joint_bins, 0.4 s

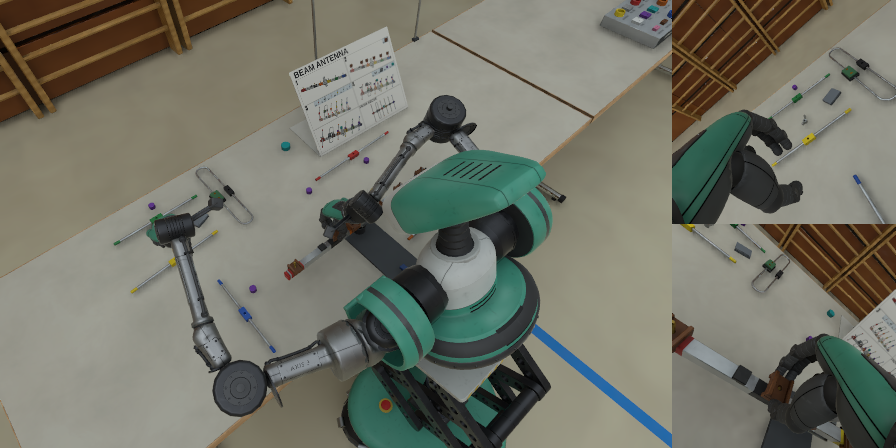R joints 122 16 -94 122 68 -93 106, 415 63 131, -1 -1 -100, 100 0 -1, 27, tips 15 26 124, 23 68 125, 6 69 125, -10 43 56, -22 42 51. L joints 126 79 -89 97 85 -75 20, 575 411 238, 0 -1 -100, -100 -1 0, 40, tips 15 -19 124, 23 -74 125, 6 -75 125, -10 -40 66, -22 -40 59. Torso joints 130. Base. Camera -137 523 1157, 45 -38 -81, -66 -75 -2

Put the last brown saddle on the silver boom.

124 126 117 130 119 135 135 32 128 125 129 128 130 128 128 129 128 128 128 128 128 128 128 127 128 128 128 128 129 128 106 128 128 128 128 128 128 128 128 128 128 128 128 128 128 128 129 128 128 128
